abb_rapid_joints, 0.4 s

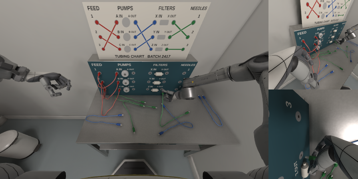R joints 85 59 -125 90 -137 -4 43, 667 -247 90, 61 76 -21, -1 -26 -97, 3, tips 17 37 122, 19 63 124, 7 49 67, -11 47 60. L joints 96 110 -116 112 -36 47 163, 446 360 341, -33 -49 -81, -92 34 17, 16, tips 16 -28 122, 18 -74 123, 7 -47 80, -11 -43 72. Torso joints 785. Base. Head 0 46. Camera 136 1 685, 69 0 -72, 0 -100 0
T_ROB_R: MoveAbsJ [85.4,59.2,-125.3,89.6,-137.4,-3.9,43.5], vmax, fine, tool0;
T_ROB_R: g_MoveTo 2.8;
T_ROB_R: Set_thumb [17.4,36.6,122.1];
T_ROB_R: Set_index [18.7,62.6,123.7];
T_ROB_R: Set_middle [7.1,48.6,67.4];
T_ROB_R: Set_ring [-10.8,47.3,59.5];
T_ROB_L: MoveAbsJ [96.3,110.2,-115.6,111.8,-36.0,46.8,163.1], vmax, fine, tool0;
T_ROB_L: g_MoveTo 16.5;
T_ROB_L: Set_thumb [16.0,-27.8,122.0];
T_ROB_L: Set_index [17.7,-73.6,123.2];
T_ROB_L: Set_middle [7.0,-47.4,80.1];
T_ROB_L: Set_ring [-11.1,-42.9,71.9];
Set_torso [785.4];
Set_base [0.0,0.0,0.0];
Set_head [0.0,45.9];

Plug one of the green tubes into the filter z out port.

T_ROB_R: MoveAbsJ [85.3,59.2,-125.4,89.3,-137.5,-4.2,43.4], vmax, fine, tool0;
T_ROB_R: g_MoveTo 0.0;
T_ROB_R: Set_thumb [20.6,48.5,118.7];
T_ROB_R: Set_index [20.8,50.5,117.6];
T_ROB_R: Set_middle [7.1,48.4,67.7];
T_ROB_R: Set_ring [-10.8,47.4,59.5];
T_ROB_L: MoveAbsJ [96.3,110.0,-115.5,112.0,-36.1,46.5,163.3], vmax, fine, tool0;
T_ROB_L: Set_index [17.1,-73.6,123.0];
T_ROB_L: Set_middle [6.6,-47.5,79.8];
T_ROB_L: Set_ring [-10.9,-42.8,71.5];
Set_base [0.1,0.0,0.0];
